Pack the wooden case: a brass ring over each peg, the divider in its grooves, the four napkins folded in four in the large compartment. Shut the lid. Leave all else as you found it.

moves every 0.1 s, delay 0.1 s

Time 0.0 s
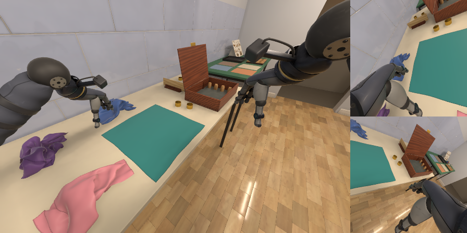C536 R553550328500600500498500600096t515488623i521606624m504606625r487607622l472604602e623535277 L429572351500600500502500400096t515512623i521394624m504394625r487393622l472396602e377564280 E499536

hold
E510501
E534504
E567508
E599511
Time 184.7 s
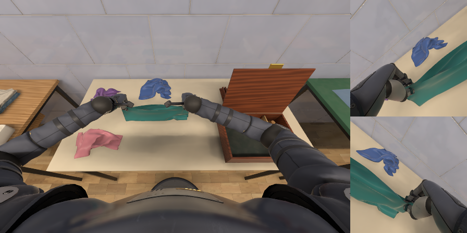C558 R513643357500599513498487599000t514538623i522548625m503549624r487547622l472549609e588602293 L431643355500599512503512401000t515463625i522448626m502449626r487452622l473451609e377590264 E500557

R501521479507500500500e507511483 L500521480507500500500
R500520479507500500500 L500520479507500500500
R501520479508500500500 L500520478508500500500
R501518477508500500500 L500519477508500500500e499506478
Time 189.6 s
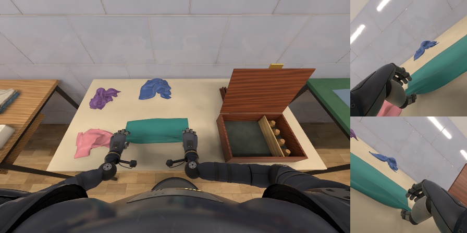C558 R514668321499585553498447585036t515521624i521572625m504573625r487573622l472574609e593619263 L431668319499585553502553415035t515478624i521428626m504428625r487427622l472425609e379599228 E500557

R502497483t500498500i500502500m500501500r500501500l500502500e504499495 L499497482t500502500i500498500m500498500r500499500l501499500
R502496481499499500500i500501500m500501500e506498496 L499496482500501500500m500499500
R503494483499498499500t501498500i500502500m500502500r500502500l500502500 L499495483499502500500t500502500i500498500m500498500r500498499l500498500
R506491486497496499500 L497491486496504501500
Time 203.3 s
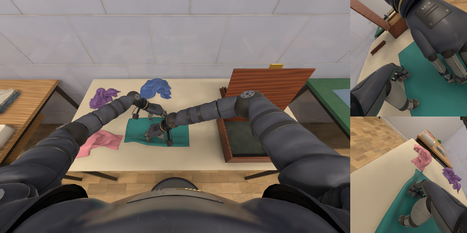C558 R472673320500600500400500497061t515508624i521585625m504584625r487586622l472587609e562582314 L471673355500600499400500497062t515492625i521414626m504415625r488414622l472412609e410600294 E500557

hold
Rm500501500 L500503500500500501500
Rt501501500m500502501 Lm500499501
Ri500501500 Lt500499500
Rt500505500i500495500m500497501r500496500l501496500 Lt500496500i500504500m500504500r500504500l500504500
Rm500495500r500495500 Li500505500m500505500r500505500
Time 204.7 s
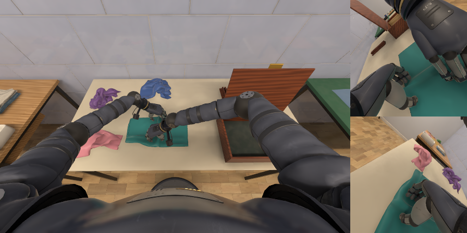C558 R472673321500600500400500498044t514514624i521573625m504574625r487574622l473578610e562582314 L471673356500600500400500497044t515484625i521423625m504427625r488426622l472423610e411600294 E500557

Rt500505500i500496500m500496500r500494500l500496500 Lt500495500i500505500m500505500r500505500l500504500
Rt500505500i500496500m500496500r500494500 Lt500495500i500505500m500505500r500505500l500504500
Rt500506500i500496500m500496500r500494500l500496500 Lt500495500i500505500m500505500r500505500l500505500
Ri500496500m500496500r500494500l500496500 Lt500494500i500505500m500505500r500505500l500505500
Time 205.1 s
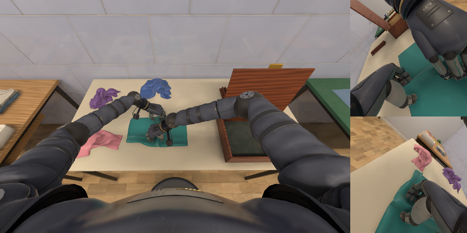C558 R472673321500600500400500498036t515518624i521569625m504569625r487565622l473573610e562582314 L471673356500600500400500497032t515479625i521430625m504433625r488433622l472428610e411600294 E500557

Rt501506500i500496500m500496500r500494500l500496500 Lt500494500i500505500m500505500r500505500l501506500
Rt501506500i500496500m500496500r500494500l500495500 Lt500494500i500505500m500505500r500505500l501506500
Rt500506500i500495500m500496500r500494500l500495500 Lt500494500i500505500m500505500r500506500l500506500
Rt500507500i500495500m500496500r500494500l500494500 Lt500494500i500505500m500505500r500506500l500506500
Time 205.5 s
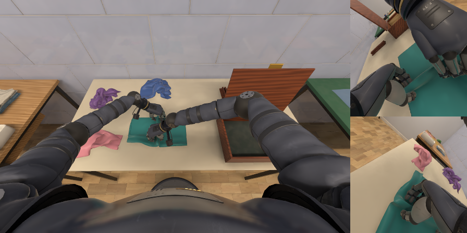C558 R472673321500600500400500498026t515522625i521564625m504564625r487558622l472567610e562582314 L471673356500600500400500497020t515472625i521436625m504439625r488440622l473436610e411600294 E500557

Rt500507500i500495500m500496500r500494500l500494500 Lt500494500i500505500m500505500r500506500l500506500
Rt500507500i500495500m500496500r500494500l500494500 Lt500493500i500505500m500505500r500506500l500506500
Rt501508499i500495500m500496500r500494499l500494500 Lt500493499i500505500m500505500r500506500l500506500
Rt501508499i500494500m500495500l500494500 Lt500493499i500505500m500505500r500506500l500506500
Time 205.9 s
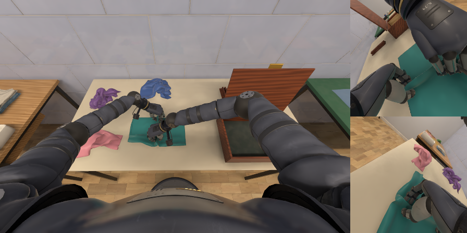C558 R472673321500600500400500498016t514528625i521558626m504559625r487550622l472560610e561582314 L471673356500600500400500497007t515466625i521442625m504445625r488447622l472443610e410600294 E500557

Rt501508499i500494499m500495500l500494500 Lt500493500i500505500m500505500r500505499l500506499
Rt500506500i500493499m500495500l501494500 Li500505500m500505500l500505499
Rt500502500i500494499m500495500l501494499 Lt500498499i500506499m500501499
Ri500495499m500495500 Li500507498
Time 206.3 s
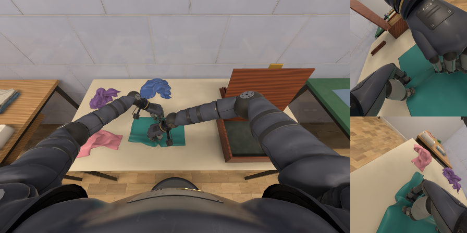C558 R472673321500600500400500498006t515532625i521553626m504553625r487548621l472553610e562582314 L472673356500600500400500497002t515464626i521445626m504449626r488453621l472450609e410600294 E500557

Ri499494499m500494500 Lt500495498i500506499m500502499
Rt501511498m500498499 Lt502480494i499507497m500506498
Rt503525492i498489496m501496497 Lt504467487i499513494m500509496
Rt505537484i498484492m501492495 Lt505459480i498518491m501511495
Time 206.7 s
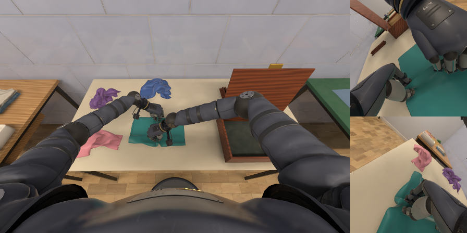C558 R472673321500600500400500497002t514532625i521550625m504549626r487547621l473549609e562582314 L472673356500600500400500497001t514465625i521449626m504449626r488453621l472451609e411600294 E500557

Rt505537482i498481491m501490495 Lm501511494
hold
hold
Rt505536482i497480490m502489494
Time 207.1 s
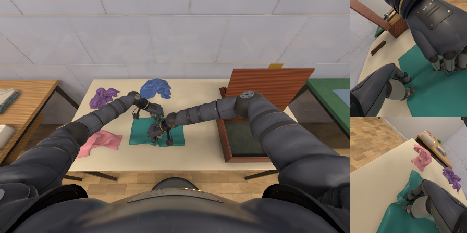C558 R472673321500600500400500498000t515537624i521550626m503550626r487547621l473549609e562582314 L471673356500600500400500497000t515461625i523448626m502449626r488453621l472451609e410600294 E500557

Lm503511494
hold
hold
hold
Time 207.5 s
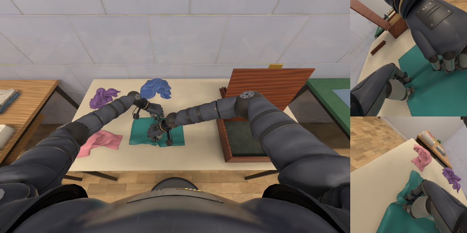C558 R472673321500600501400500498000t515538624i522550626m505551626r487547621l473549609e562582314 L471673356500600500400500497000t515461625i523448626m505448626r488453621l472451609e410600294 E500557

R500501499 L499500499
R500496499 L499496499
R500488499 L499488500
R501480499 L500481500
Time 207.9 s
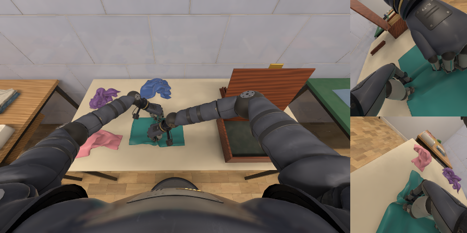C558 R472672320500600500400500497000t515538624i522550626m505551626r487547621l473549609e562581314 L471672355499600500400499498000t515461625i523448626m505448626r488453621l472451609e410600293 E500557

R502477498 L500477498
R502475496500499500500 L500475497500499500500
R502473496500498500500e506480506 L500473497500498500500e485487500
R503473495499498499500 L500472496500498500500
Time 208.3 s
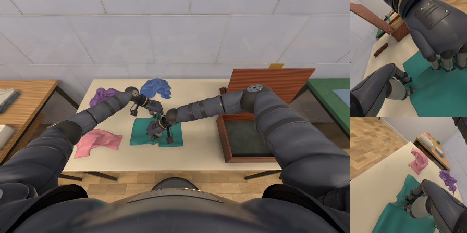C558 R472663320500600501400500497000t515538624i522550626m505551626r487547621l473549609e565576316 L471663354499600500400499497000t515461625i523448626m505448626r488453621l472451609e405596293 E500557

R503472494499497499500 L500472495500498500500
R503471493500497500500 L500472494500497500500
R504471492500497500500 L501471493500497500500
R505472492500497500500 L501471492500497500500
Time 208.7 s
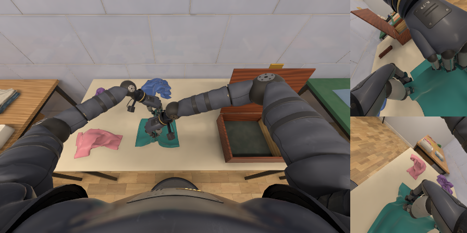C558 R474650317501600500400501493000t515538624i522550626m505551626r487547621l473549609e569567318 L471651352499600500400499493000t515461625i523448626m505448626r488453621l472451609e399591292 E500557

R506472490500497500500 L502472491500497500500
R509473488499496500500e510478501 L503472488499496500500
R510472486499495500500e511478500 L503472486499494500500
R511472485500494500500 L504472484500494500500
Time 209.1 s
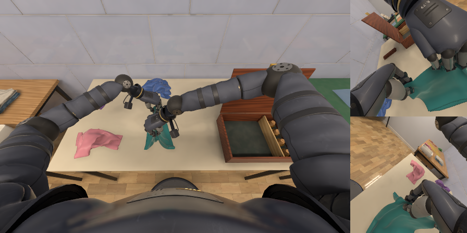C558 R477637313500600500401500488000t515538624i522550626m505551626r487547621l473549609e573558318 L472638348499600500401499488000t515461625i523448626m505448626r488453621l472451609e394587291 E500557

R512472484500494500500 L505472483500494500500
R513473484499494500500 L505472483500494500500
R512474484499494499500 L505472483500494500500
R511475485500494499500 L505474484499494500500e492488498
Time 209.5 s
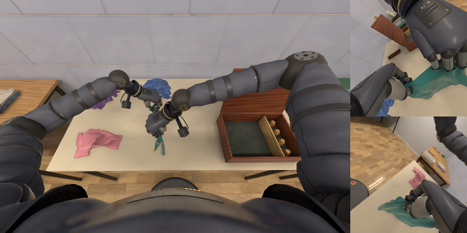C558 R482625306500600500402500479000t515538624i522550626m505551626r487547621l473549609e580551317 L474625340499600500402499478000t515461625i523448626m505448626r488453621l472451609e389582289 E500557

R509481489500495500500 L504481488499496500500
R506488492 L502488492500498500500
R503494496499499500500 L501494496500499500500
hold
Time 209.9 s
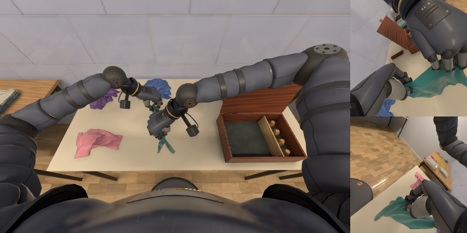C558 R486617301500600501404500472000t515538624i522550626m505551626r487547621l473549609e584546316 L476617335499600500404499472000t515461625i523448626m505448626r488453621l472451609e386579288 E500557

hold
hold
hold
hold
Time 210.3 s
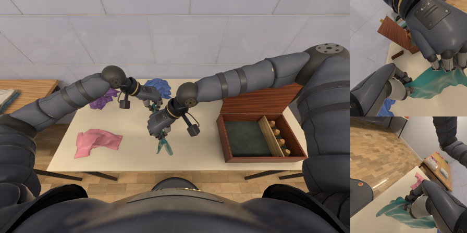C558 R486616301500600500404500472000t515538624i522550626m505551626r487547621l473549609e584546316 L476617334499600500404499472000t515461625i523448626m505448626r488453621l472451609e386579288 E500557

hold
hold
hold
hold
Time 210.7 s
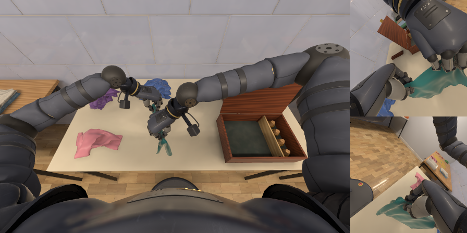C558 R486616301500600500404500472000t515538624i522550626m505551626r487547621l473549609e584546316 L476617335499600500404499472000t515461625i523448626m505448626r488453621l472451609e386579288 E500557

hold
hold
hold
hold
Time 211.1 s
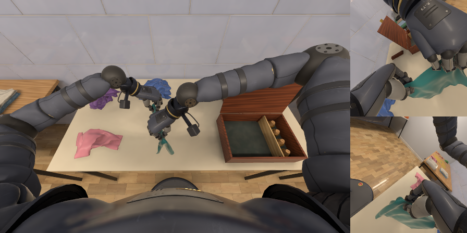C558 R486616301500600500404500472000t515538624i522550626m505551626r487547621l473549609e584546316 L476617335499600500404499472000t515461625i523448626m505448626r488453621l472451609e386579288 E500557

hold
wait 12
B500500499
B500500493
B500500481
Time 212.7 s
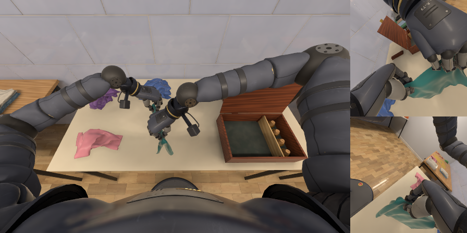C558 R486616301500600500404500472000t515538624i522550626m505551626r487547621l473549609e584546316 L476617335499600500404499472000t515461625i523448626m505448626r488453621l472451609e386579288 E500557

R501500500 B500500468
L502500500 B500500456
R503500500 L503500500 B500500447
B500500439
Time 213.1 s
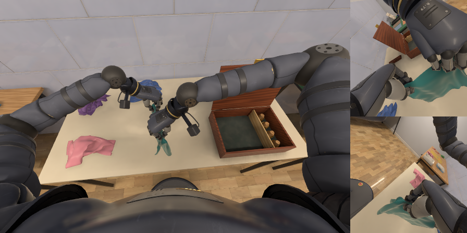C558 R486616301500600500404500472000t515538624i522550626m505551626r487547621l473549609e582546317 L476617335499600500404499472000t515461625i523448626m505448626r488453621l472451609e385579286 E500557

B500500432
L500499500 B500500427
B500500425
B500500425
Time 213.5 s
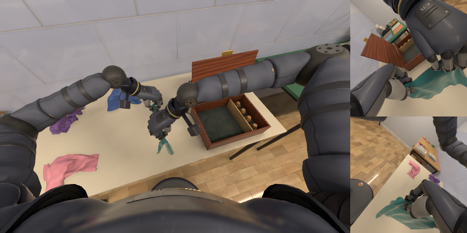C558 R486617301500600500404500472000t515538624i522550626m505551626r487547621l473549609e585546316 L476617335499600500404499472000t515461625i523448626m505448626r488453621l472451609e387579288 E500557

L501500500 B500500426
B500500430
B500500437
B500500445
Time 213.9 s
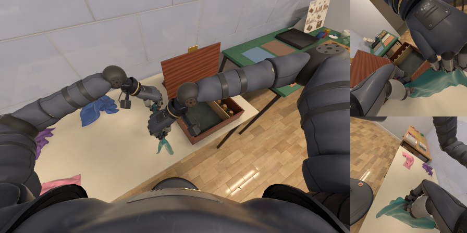C558 R486617301500600500404500472000t515538624i522550626m505551626r487547621l473549609e584546315 L476617335499600500404499472000t515461625i523448626m505448626r488453621l472451609e386579289 E500557

B500500455
L498499500 B500500465
B500500477
L498500500 B500500490
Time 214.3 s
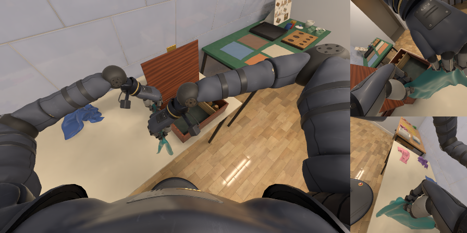C558 R486616301500600500404500472000t515538624i522550626m505551626r487547621l473549609e584546316 L476616335499600500404499472000t515461625i523448626m505448626r488453621l472451609e386579289 E500557

R498500499 B507500499
L498500500 B521500501
B536500501
B546500501
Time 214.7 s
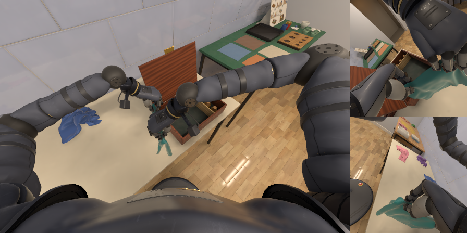C557 R486616302500600501404500472000t515538624i522550626m505551626r487547621l473549609e584547318 L476616335499600501404499472000t515461625i523448626m505448626r488453621l472451609e386579291 E500557

B549500501
B546500500
B537500500
B522500500
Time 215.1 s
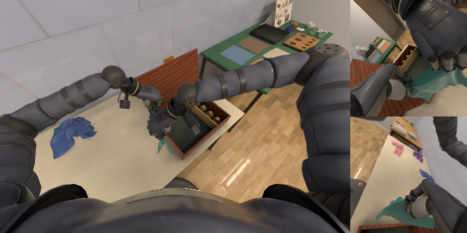C558 R486617301500600499404500472000t515538624i522550626m505551626r487547621l473549609e584546312 L476617334499600499404499472000t515461625i523448626m505448626r488453621l472451609e386579284 E500557

hold
hold
hold
hold
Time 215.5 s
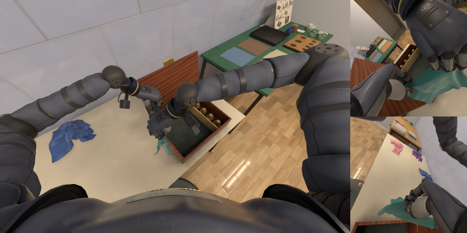C558 R486616301500600500404500472000t515538624i522550626m505551626r487547621l473549609e584546317 L476616335499600500404499472000t515461625i523448626m505448626r488453621l472451609e386579289 E500557

hold
L500501502
hold
hold
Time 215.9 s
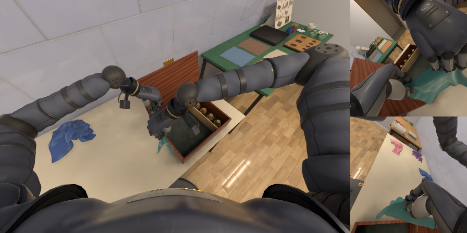C558 R486617301500600500404500472000t515538624i522550626m505551626r487547621l473549609e584546315 L476617334499600500404499472000t515461625i523448626m505448626r488453621l472451609e386579288 E500557

hold
hold
hold
hold
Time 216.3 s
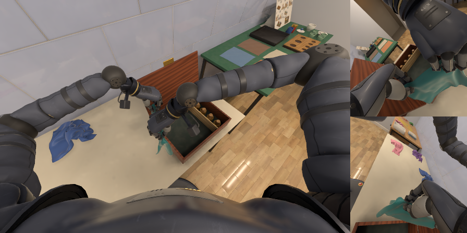C558 R486617301500600500404500472000t515538624i522550626m505551626r487547621l473549609e584546316 L476617334499600500404499472000t515461625i523448626m505448626r488453621l472451609e386579288 E500557

hold
hold
hold
R500500500
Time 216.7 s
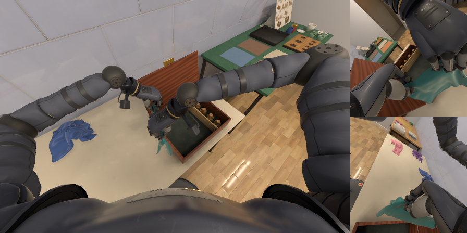C558 R486617301500600500404500472000t515538624i522550626m505551626r487547621l473549609e584546316 L476616334499600500404499472000t515461625i523448626m505448626r488453621l472451609e386579289 E500557

hold
hold
hold
hold
hold
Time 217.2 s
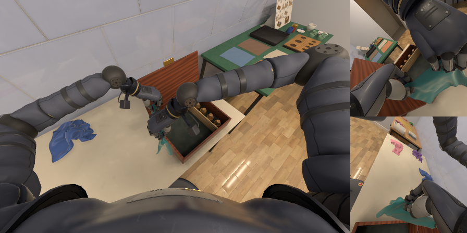C558 R486617301500600500404500472000t515538624i522550626m505551626r487547621l473549609e584546316 L476617334499600500404499472000t515461625i523448626m505448626r488453621l472451609e386579288 E500557

hold
R502501498500498500500 L499501497500498500500
R504501495500495500500 L499501493500495500500
R507502492500492500500 L498502488500492500500
R510504489500490500500 L498504484500490500500
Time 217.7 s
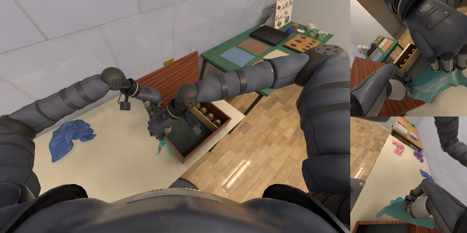C558 R487617300500600500405500468000t515539624i522550626m505551626r487547621l473549609e585547315 L476617333499600500405499468000t515461625i523448626m505448626r488453621l472451609e385579287 E500557

R511505488500488500500 L498505483500489500500
R511505488500488500500 L497505482500488500500
R512505489500488500500 L498505483500488500500
R512505491500488500500 L499505485500488500500
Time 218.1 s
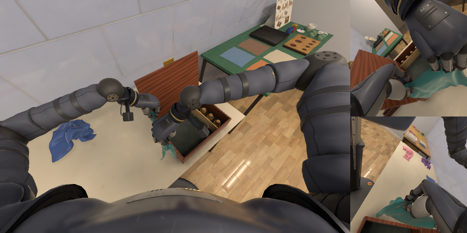C558 R491619295500600500412500452000t515539624i522550626m505551626r487547621l473549609e587551315 L475619326499600500412499453000t515461625i523448626m505448626r488453621l472451609e382580282 E500557

R513507496499490500500 L502507490500490500500
R515509501499493500500 L506510497499492501500
R517512507499495500500e512507494 L512512504499495501500
R518513512499497501500 L516514511499497501500
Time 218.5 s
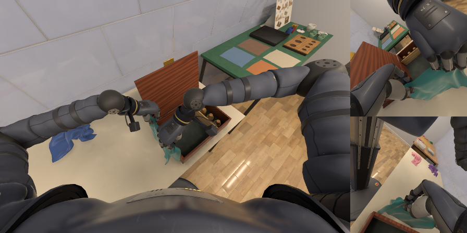C558 R498623294499600500421499439000t515539624i522550626m505551626r487547621l473549609e592555312 L477623322499600499421498439000t515461625i523448626m505448626r488453621l472451609e384584281 E500557

R519514514499498501500 L517514514499498502500
R519514515499499501500 L517514515499498502500
R519514516499499501500 L518513515499499502500
R519513515499499501500 L518513515
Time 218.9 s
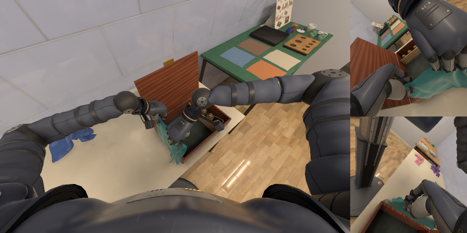C558 R506629300498600498423497437000t515539624i522550626m505551626r487547621l473549609e599560308 L484629327497600497423495436000t515461625i523448626m505448626r488453621l472451609e393590288 E500557

R519513515498500502500 L518513516499500502500
R519513516498500502500 L518513516498500502500
R519513516498500502500e510506492 L518513516499500502500
R519513515 L518513515499500502500
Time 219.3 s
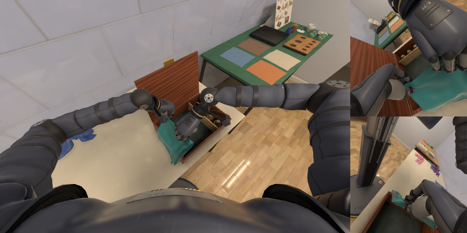C558 R514635307495600495423493436000t515539624i522550626m505551626r487547621l473549609e604564304 L492635334494600494423491437000t515461625i523448626m505448626r488453621l472451609e403593294 E500557

R518514514499500501500 L517513514499500502500
R516515513498500502500 L516514514499500502500
R515517512498500503500 L514516513498500502500
R514518512498500503500 L513517511498499502500
